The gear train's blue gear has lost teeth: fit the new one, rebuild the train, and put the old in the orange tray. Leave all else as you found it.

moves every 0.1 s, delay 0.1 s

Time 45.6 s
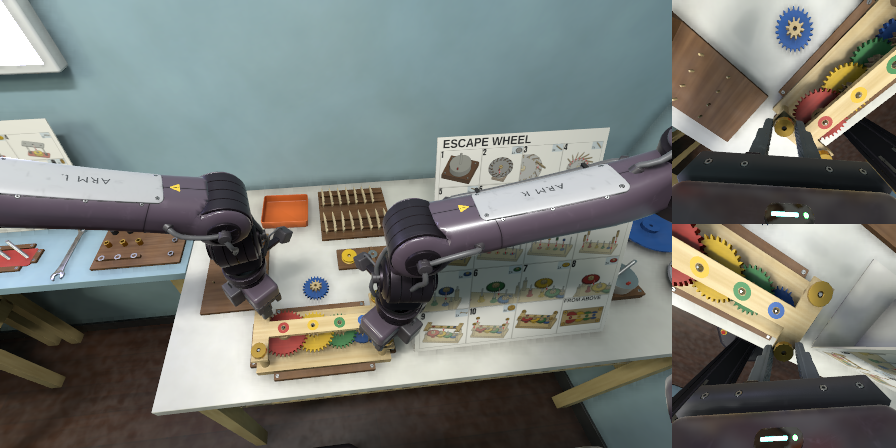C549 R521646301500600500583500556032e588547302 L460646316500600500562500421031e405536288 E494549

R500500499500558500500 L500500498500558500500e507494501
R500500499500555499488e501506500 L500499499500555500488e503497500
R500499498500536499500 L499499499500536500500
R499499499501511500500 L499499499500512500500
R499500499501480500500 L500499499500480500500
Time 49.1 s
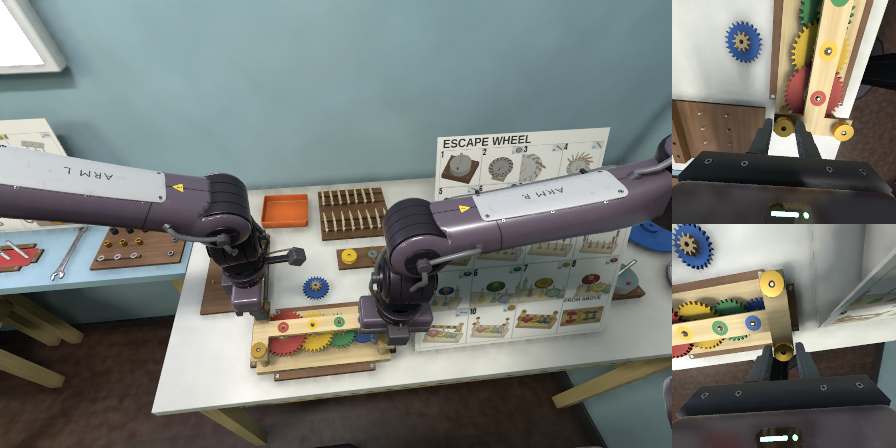C549 R521646301500600500600500492032e589549301 L460645316500600500500500400032e407532288 E494549

R500500499500516500500 L500499499500516500500
hold
R500499499
hold
hold
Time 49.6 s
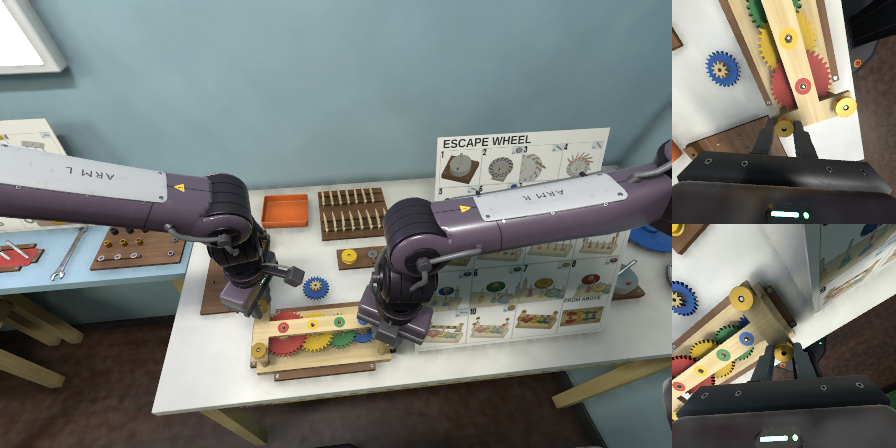C549 R521646301500600500591500459026e590550301 L460646316500600500466500406026e408532288 E494549

hold
R500499499500500499490 L500500499500500500490
hold
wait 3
R500499499500475500500 L500500499500475500500
R500499499500451500500 L500500499500451500500
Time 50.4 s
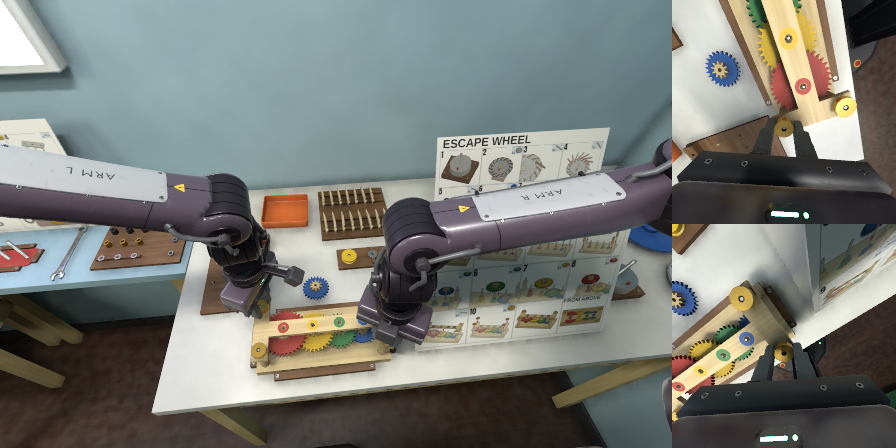C549 R521646301500600500591500459026e589550301 L460646316500600500466500406026e408532288 E494549

R500499498500443500500e495490502 L499500499501442500500
R500499498500442500500 L499500499501442500500
R500499498500441500500 L499500499500442500500
R500499499500441500500 L499500499500441500500
R500499499500442500500 L500500499501441500500
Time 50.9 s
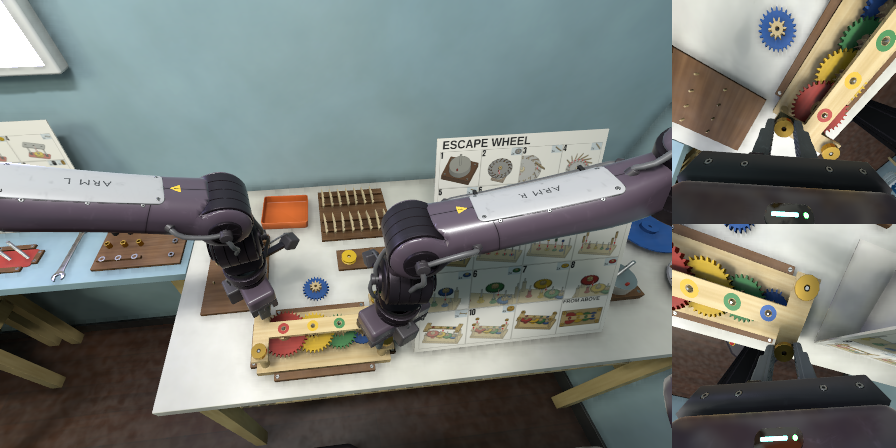C549 R521647301500600500582500557026e588547302 L460646316500600500563500422026e403540287 E494549

R500499499500442500500e495489501 L500500498500442500500
R500499499500442500500 L500500498500442500500e497511499
R500499499500441500500 L500500498500442501500
R500499499500441500500 L500500498500441500500
R500499499500442500500e495489501 L500500498500441500500
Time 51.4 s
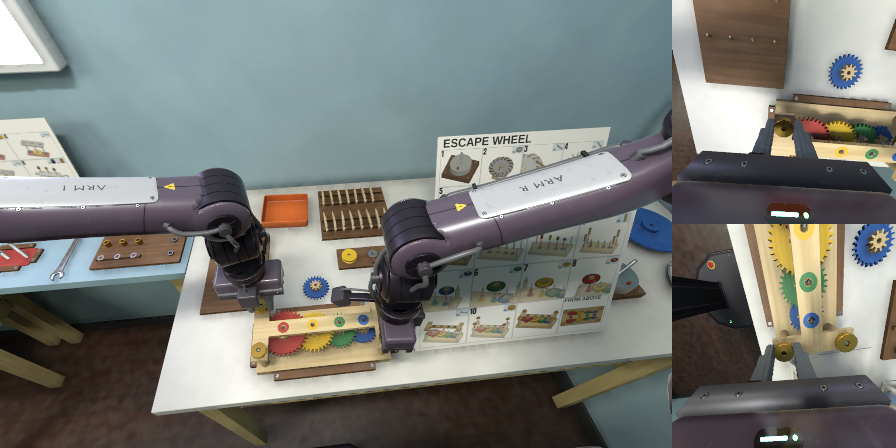C549 R521645301500600500486500599026e586541302 L460645316500600500598500521026e400546286 E494549

R500499499500442500500 L500500498500442500500e499507500
R500499499500445500510 L500500499500446500510e501498501
R500499499500464500506 L500500499500464500506
R500499499500488500500 L500500499500488500500
R500499499500520500500 L500500499500520500500
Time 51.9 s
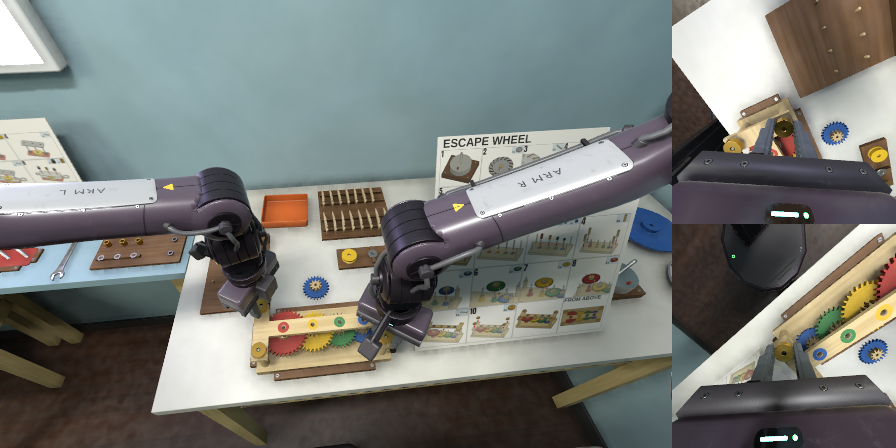C549 R521645301500600500411500545026e583536303 L460645316500600500538500593026e399548286 E494549

R500499499500546500500 L500500499500546500500e506489503
R500500499500557500500 L501499499500557500500
R501500499500558500500e505509500 L501498499500558500500
R501500499500558500500 L500499498500558500500
R500499499500559500500 L500499499500559500500
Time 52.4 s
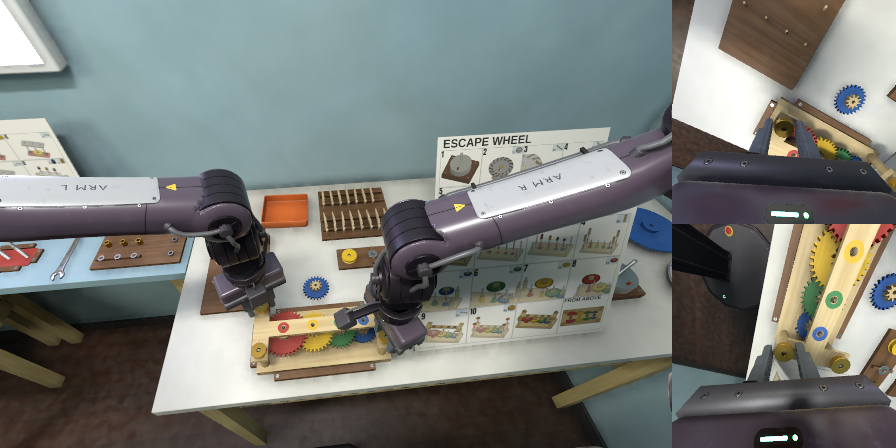C549 R521646301500600500466500594032e585540302 L460646316500600500591500541032e401544287 E494549

R500499499500559500500 L500500499500558500500e507486502
R500499499500558500500 L500499500500558500500
R500500499500558499500e500507501 L500499499500559500500
R500500499500558499500 L500499499500558500500
R499499499501558500500 L500499499500558499500
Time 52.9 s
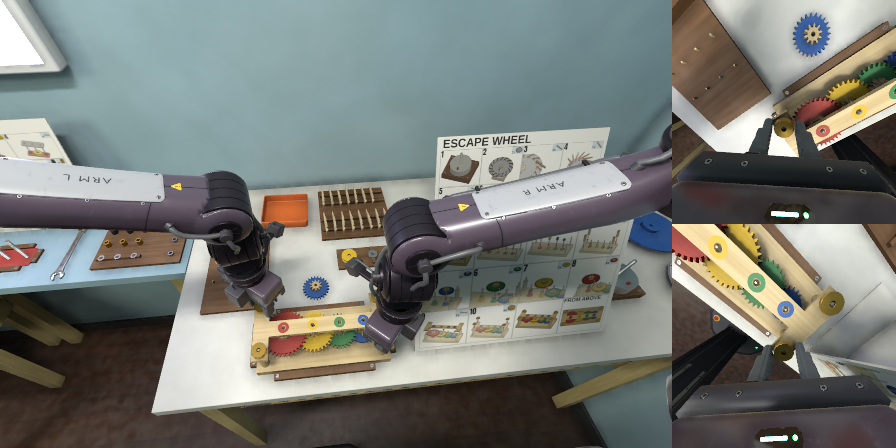C549 R521646301500600499569501572032e588546302 L460646316499600500577500436032e404537288 E494549

R500500498501558500500 L500499498500558499500
R500499498500558500500e501507499 L500499498500559500500e504496500
R500499499500555500487 L500500499500555500487
R500499499500536500500e499502500 L500499499500536500500
R500500499500512500500e495492502 L500499500500511500500
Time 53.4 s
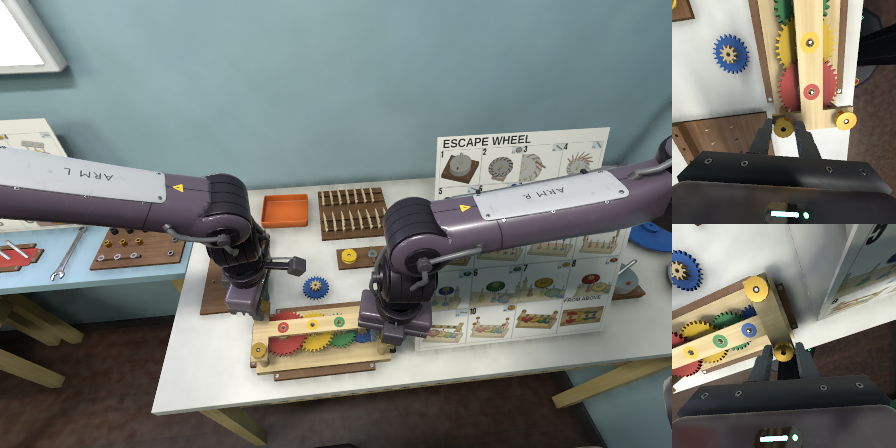C549 R521645301500600500596500473032e590550301 L460645316500600500480500402032e407532288 E494549

R500500499500480500500 L499500499500480500500
R500500499500454500500e493488502 L500500499500454500500
R500500499500443500500 L499500499500443500500
R500500499500441500500 L499500499500441500500
R500500499500441500490 L499500499500441500490
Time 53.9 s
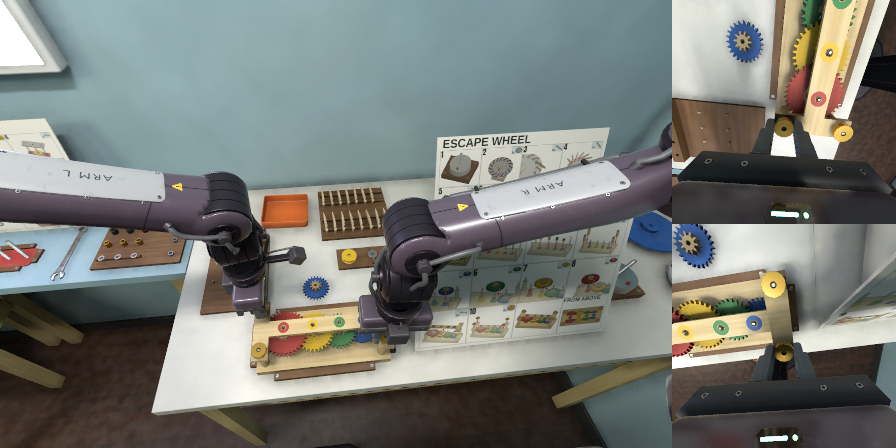C549 R521645301500600500599500516026e588545302 L460645316500600500524500403026e405535288 E494549

R500500499500442500500 L500500499500442500500
R500500499500442500500 L500500499500442500500e496512500
R500500499500442500500 L500500499500442500500
R500500499500442500500 L500500499500442500500
R500500499500441501500 L500500499500441500500
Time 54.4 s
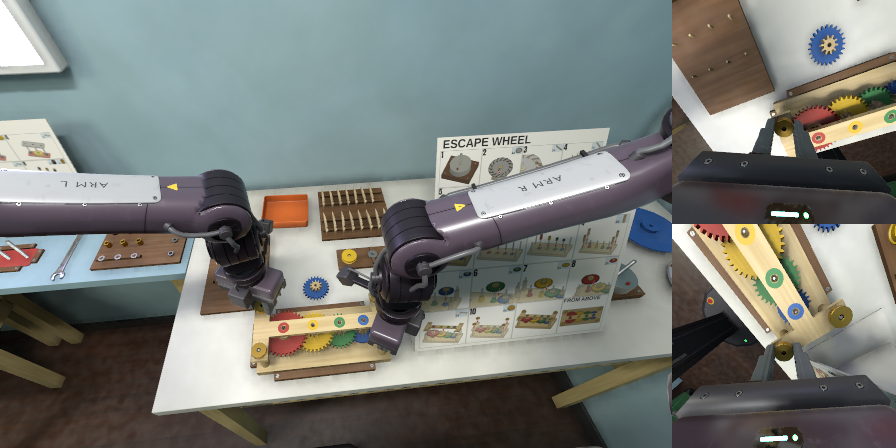C549 R521646301500600500530500595026e585541303 L460646316500600500597500478026e401543287 E494549

R500500499500441501500 L500500499500441501500e497511500
R500500499500442500500 L500500499500442501500
R500500499500442500500 L500500499500442500500
R500500499500445500510 L500500499500445500510e500505500
R500500499500464500506 L500500499500464501506
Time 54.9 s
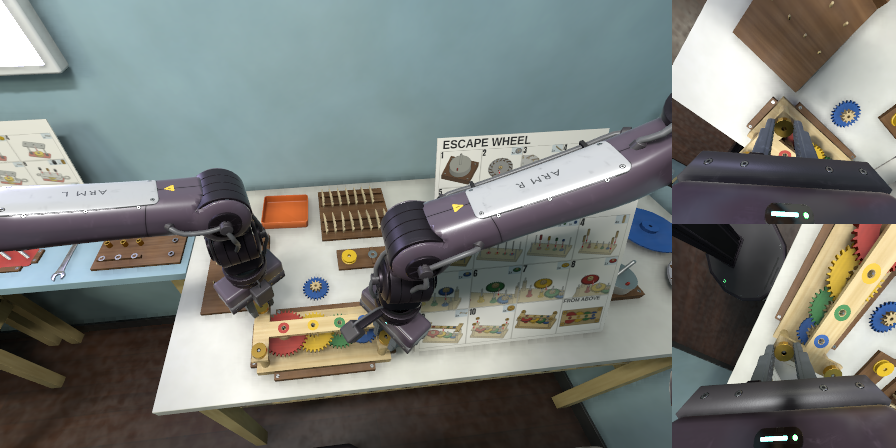C549 R521646301500600500428500569026e583536303 L460646316500600500564500577026e399550286 E494549

R500500499500488500500e497496500 L500500499500488501500
R500500499500520500500 L500500499500520500500
R500500499500546500500 L500500499500546500500e504490502
R500499499500557500500 L500499498500557500500
R501499499500558500500 L501498499500558500500
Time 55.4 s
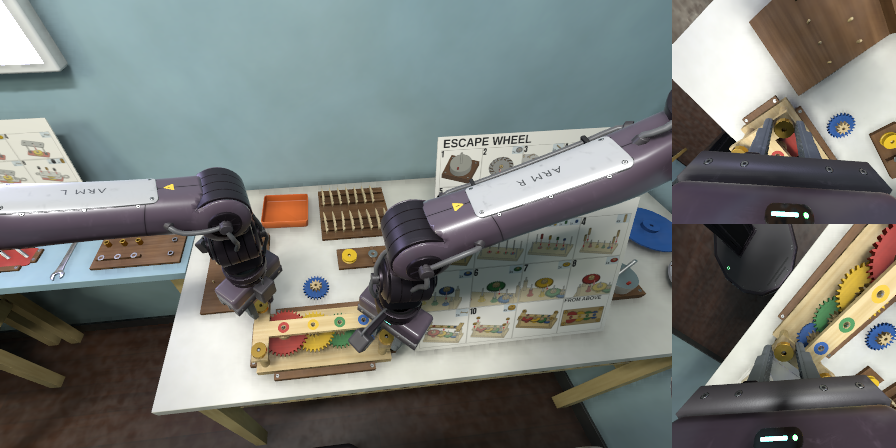C549 R521645301500600500429500571032e583535302 L460645316500600500565500576032e400547286 E494549

R500499499500558500500e504509500 L501499499500558500500e507487503
R500499499501558500500 L500499499500558500500
R500500499501559500500 L500499499500559500500
R500500499500559500500 L500500498500559500500
R500500499500558500500e502509500 L500500499500558500500e508487502
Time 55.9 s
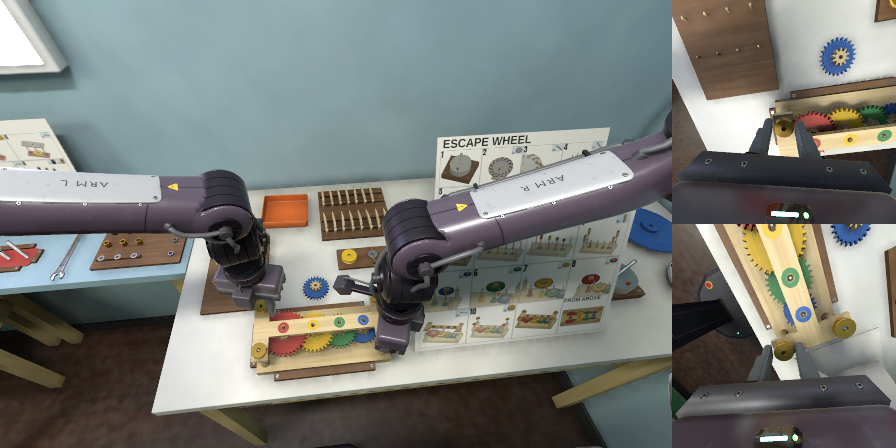C549 R521645301500600500531500595032e586541302 L460645316500600500597500476032e402541287 E494549

R500500499500558499500 L500499499500558500500
R500499499500558500500 L500499499500558500500
R500499499500559500500 L500499499500559500500
R500499499500559500500e500506500 L500499499500559500500
R500500499500554499487 L500499499499554500487e504496501
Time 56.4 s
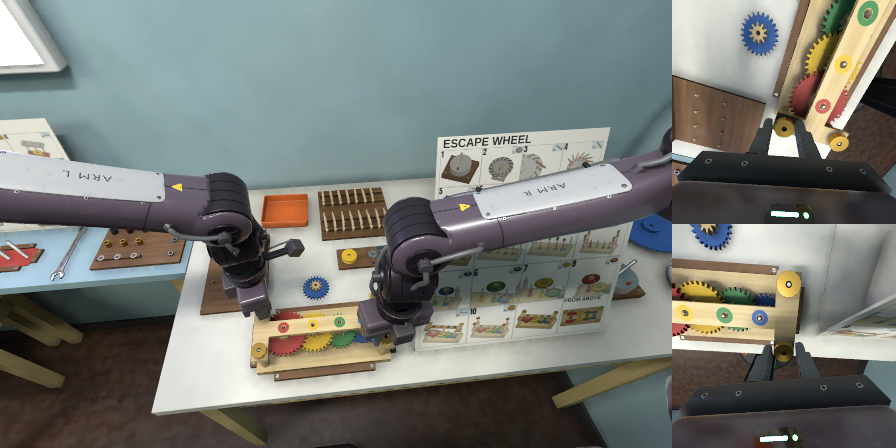C549 R521645301500600500599500514032e589547301 L460645316499600500522500402032e406534288 E494549

R500500498500535499500 L500500499499536500500
R499500498500512500500 L499500499500512500500
R499499499500480500500 L499498499501480500500
R500499499500454500500 L499499499501454500500
R500499499500444501500e498490500 L499499499500443500500
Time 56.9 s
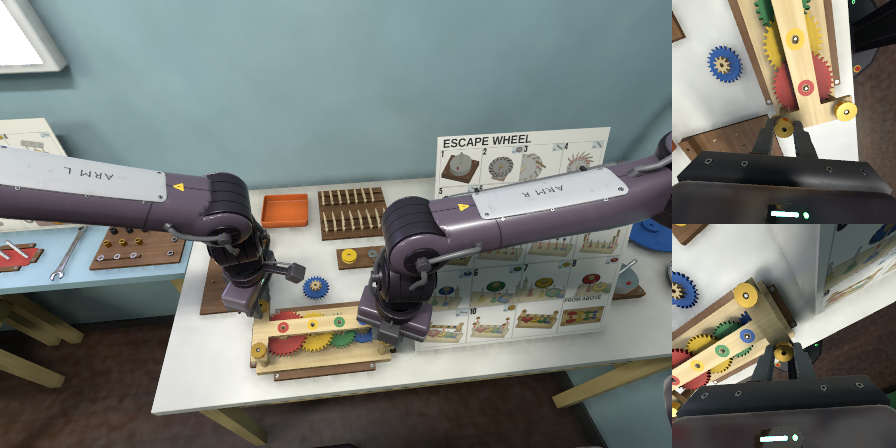C549 R521645301500600500597500474027e588548302 L460645316499600500481500402026e406533288 E494549

R500499499500442501500 L499499499500441500500
R500499499500441500490 L499498499501441500490e493512499
R500499499500441500500 L500499499501442500500
R500499499500442500500 L500499499501442500500
R501499498500442500500 L500499499500441500500
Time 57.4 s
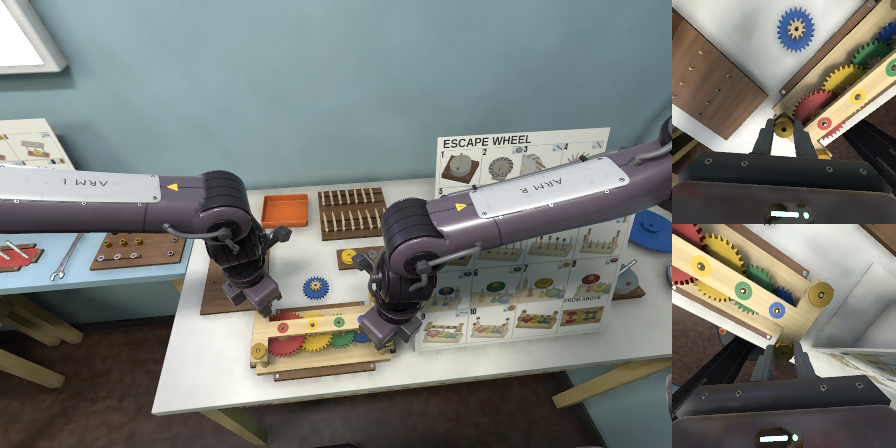C549 R521646301500600500568500574026e587543302 L460646316500600500579500438026e402541287 E494549

R501499498500442501500e496489500 L500499499500442500500e497510499
R501499498500441500500 L500499499500442501500
R501499498500441500500 L501499499500441500500
R500499499500442500500 L500499499500441500500
R500499499500442500500e492488501 L500499499500442501500e502504500
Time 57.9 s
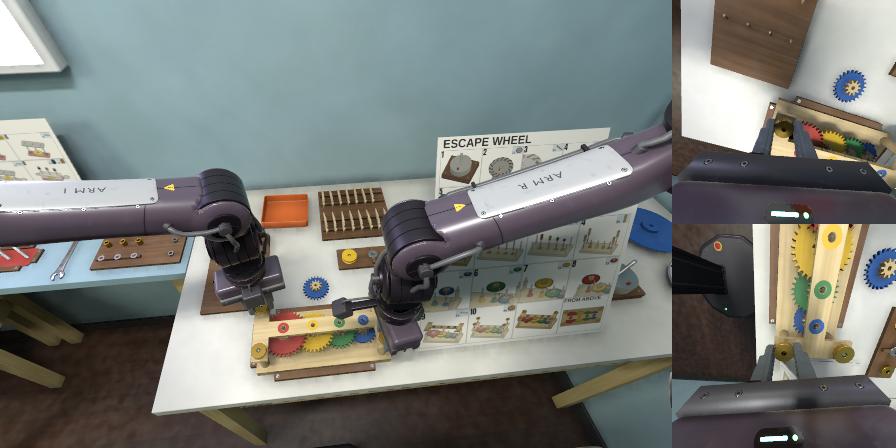C549 R521645301500600500464500593026e585538302 L460645316500600500590500543026e399548286 E494549

R500499499500445500510 L500499499500446500510e504495502
R501499499500463500506 L501499499500464500506
R500499499500484500500 L501499499500484500500
hold
R500499499500499500500 L501499499500499500500
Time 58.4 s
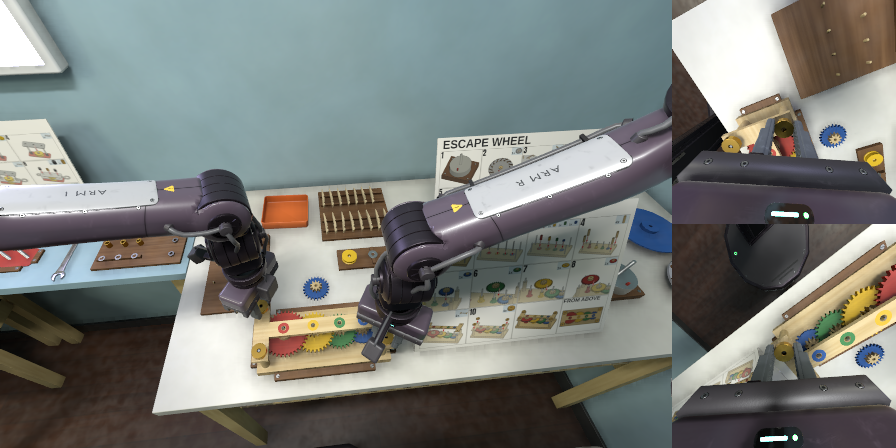C549 R521646301500600500409500542029e582534303 L460646316500600500534500594026e399549286 E494549

hold
hold
hold
hold
hold
R501500499500525500500 L500499499500525500500
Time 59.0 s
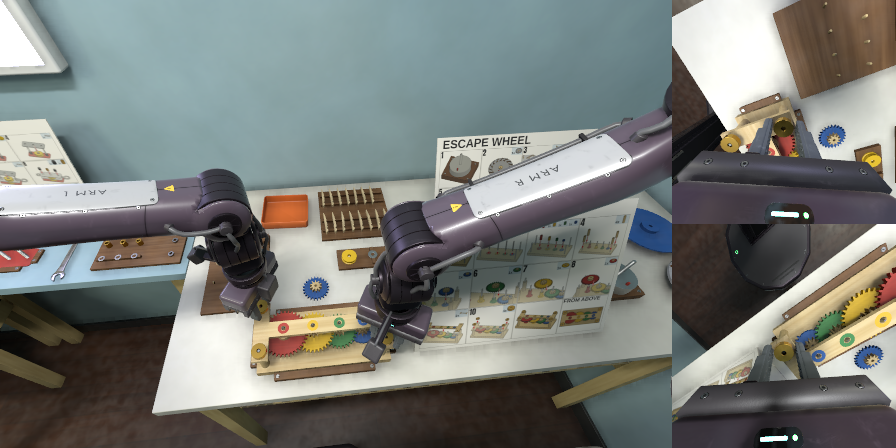C549 R521646301500600500409500541032e582533303 L460646316500600500534500594032e399549286 E494549

R501500499500549500500 L500499499500549500500
R500500499500558500500 L500499499500558500500
R500499499500559500500 L500499499500558500500e505487502
R500499499500558500500e505509499 L500499499501558500500
R500499499500558500500 L500499499501559500500
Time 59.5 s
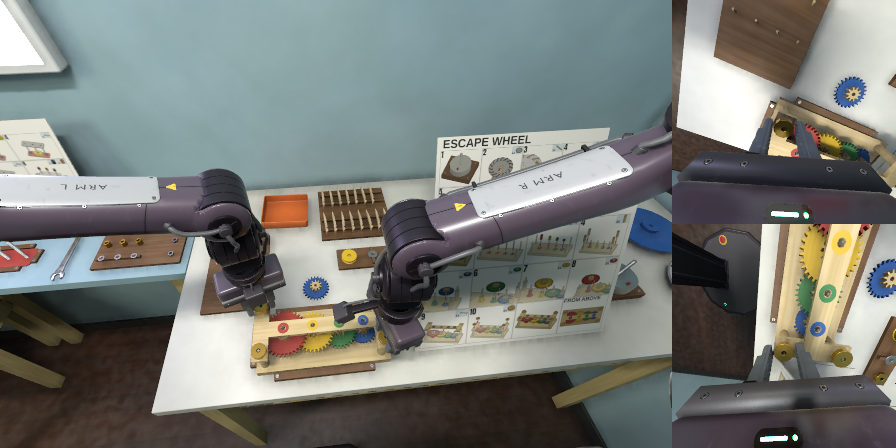C549 R521645301500600500477500597032e585538302 L460645316500600500595500531032e401544286 E494549

R500499498500558499500 L500499499500559500500
R500500499500558499500 L500499499500558500500e507487502
R500500500501559500500 L500499499500558500500
R500500499501559500500e502507500 L500500499500558500500
R500499498500558500500 L500500499500558500500
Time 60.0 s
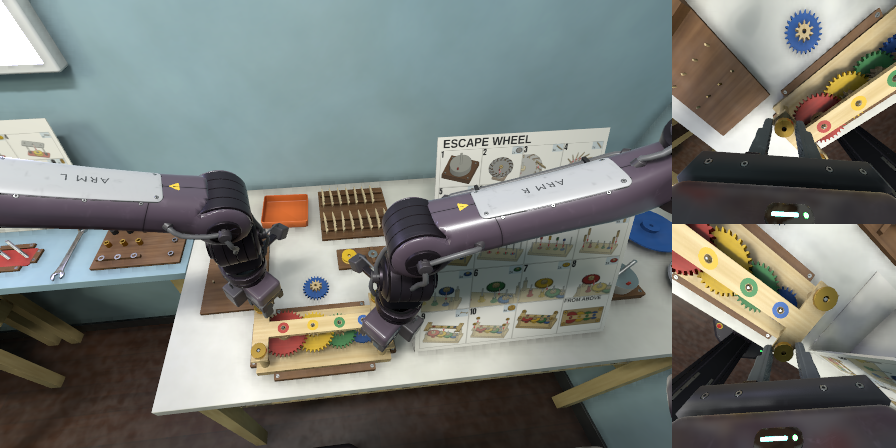C549 R521645301500600500577500564032e587544302 L460645316500600500570500428032e404537287 E494549

R500499499500558500500 L500499499500558500500
R500500499500558500500 L500499498500558500500e506496501
R500500499500555499487 L500499499500555500487
R500499498500536499500e498504501 L499499499500536500500
R499499499500512500500 L500499499500512500500
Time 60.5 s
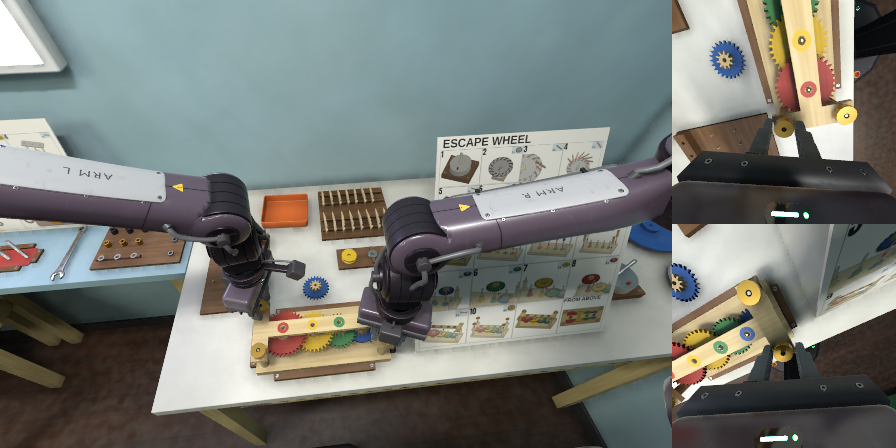C549 R521645301500600500594500466032e589549301 L460645316500600500473500404032e407532288 E494549

R499499499500483500500 L500500498500483500500
R500500499500460500500 L500500499500460500500
R500500499500450500500e498492501 L499499500500450500500
R500500499500448500500 L499499499500448500500
R500500499500448500490 L500499499500448500500
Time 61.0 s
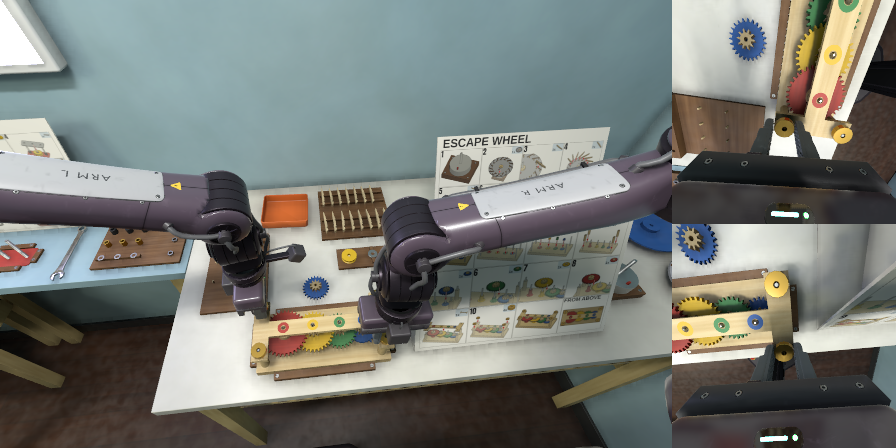C549 R521645301500600500598500519027e588546302 L460645316500600500527500404027e405535287 E494549

R500500499500448500500e497491501 L500499499500448500500
R500500499500448500500 L500499499501449500500e496510500
R500500498500448500500 L500500499501449500500
R500500499500448501500 L500500499500448500490
R500500499499449501500 L500500499500448500500
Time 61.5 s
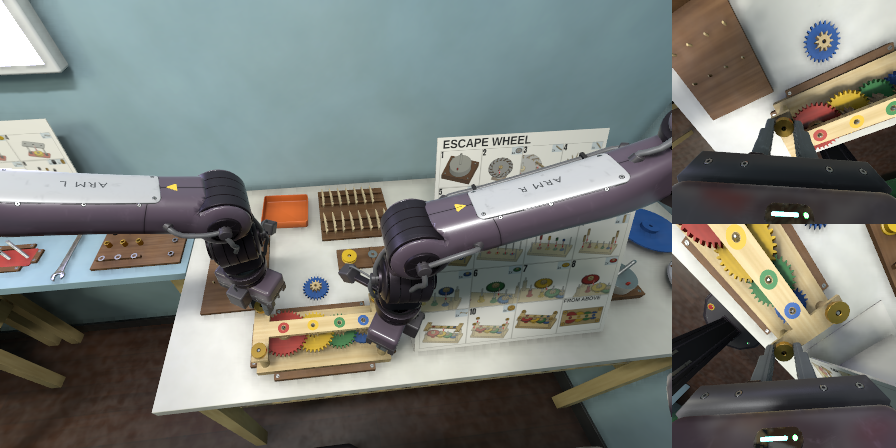C549 R521645301500600500538500593026e586542302 L460645316500600500595500469027e402542287 E494549

R500500499500449500500 L500500499500449500500e499509500
R500500499500448500500e493489501 L500499499500449500500
R500500499500448500500 L500499499500448500500
R500500499500449500500 L500500499500448500500
R500500499500449500500 L500500499500449500500
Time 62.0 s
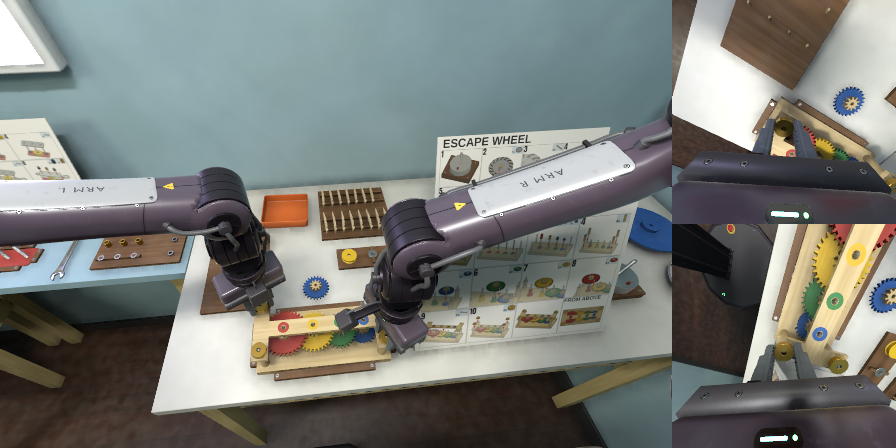C549 R521645301500600500444500583026e584537302 L460645316500600500579500562026e400547286 E494549

R500499499500452500500 L500499499500452500500e502499501
R500497499500470500500 L500496499500470501500
R500494499500489500500 L500494499500490501500
L500495499
hold
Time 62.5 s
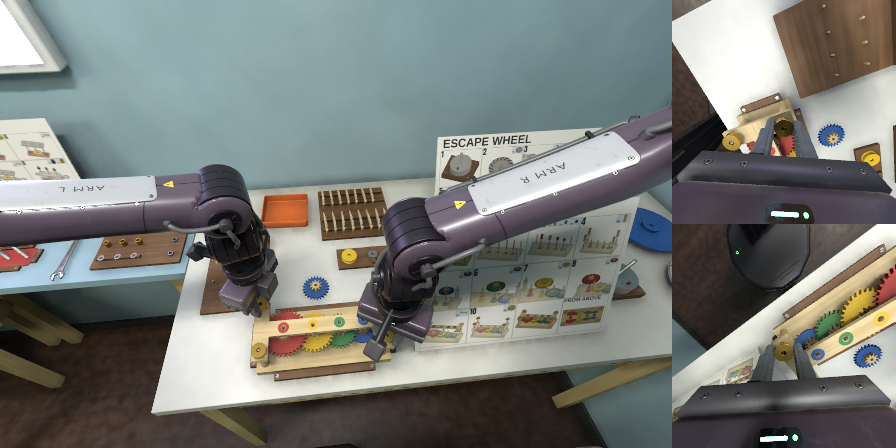C549 R521644301500600500409500540026e582533302 L460644316499600500534500594026e399548286 E494549

hold
R500499499
R500498499 L500499499
R500495499 L500495499e500493500
R499490500500502500500 L499490499500502500500e502486500
R496483508500511500500 L493483502500511500500e500479497
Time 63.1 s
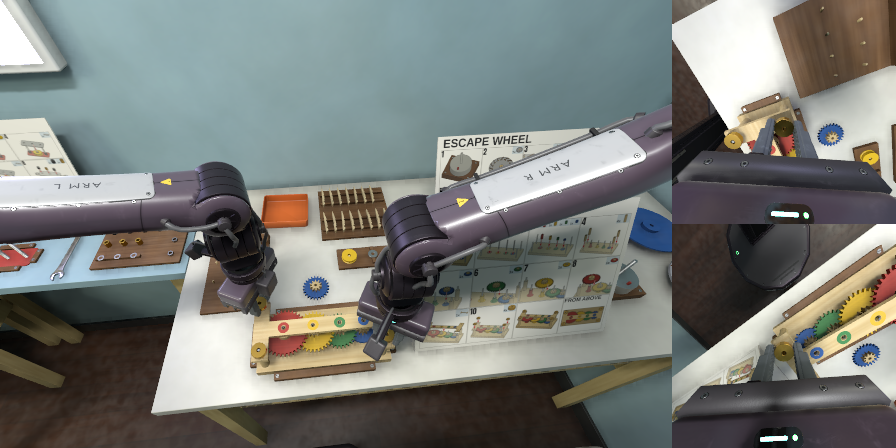C549 R521642301500600500409500541026e583532302 L460642316499600500534500594026e400546286 E494549

R491479518500522500500 L484479506500523500500e494478492
R484486531500535500500 L474485511500537499500e490483489
R479495540500546499500 L468494515500547500500
R477500544500551500500 L465499517500551500500
R477500545501551500500e476511511 L465500517500551500500
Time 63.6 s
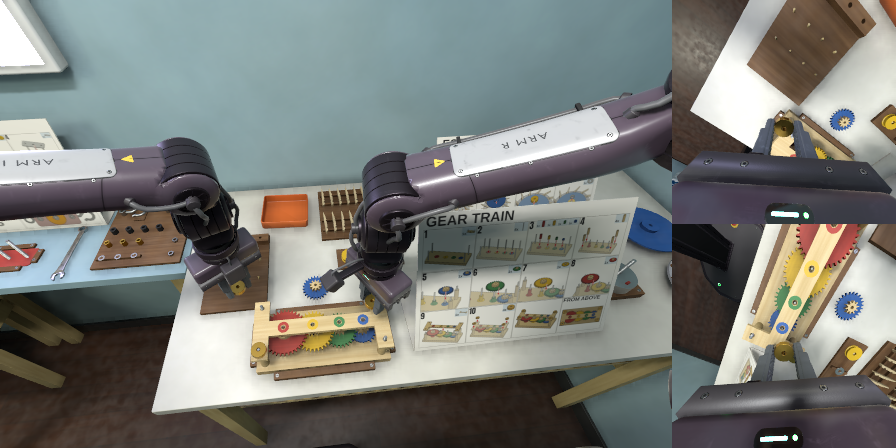C549 R514636317501600499449501586026e579532303 L448636322499600500583501556026e396537282 E494549

R478501544501551500500e472513511 L466500516500551500500
R479505542501551500500e470518511 L466502514500551500500
R483523534501541500500 L471518512501545500500e497509500
R488542524501529500500 L477536510501536500500e499525506
R495553512501516500500 L487549506500521500500e502535510
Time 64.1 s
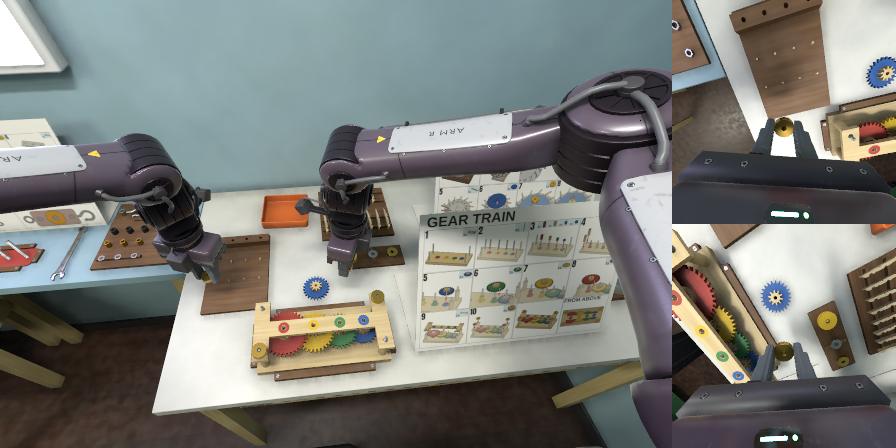C549 R503643339500600499533501594026e565541309 L431642330500600500596500470026e392535278 E494549

R499553503 L496551502
R502543499 L501541498501501501500
R502529498501499501510 L503527497501501501510
R502515497 L503513498
L501504498
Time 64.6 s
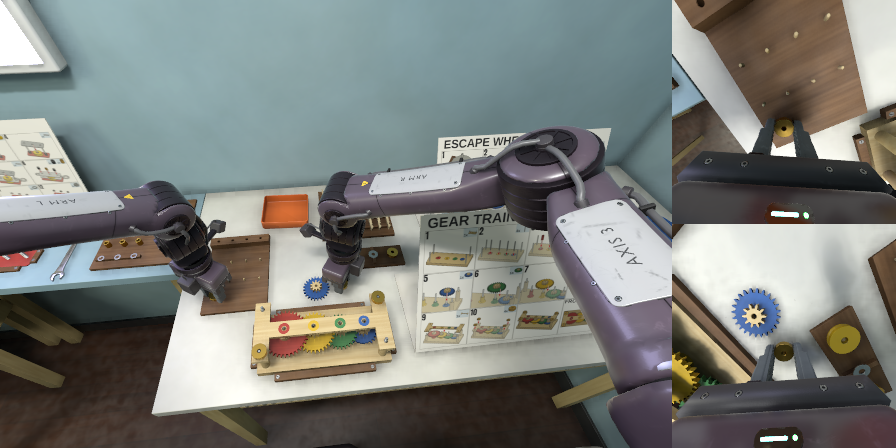C549 R502666340500600500542500591026e557556310 L428664331499600500591500458026e394549281 E494549

hold
hold
R501500499
hold
L501499499
hold
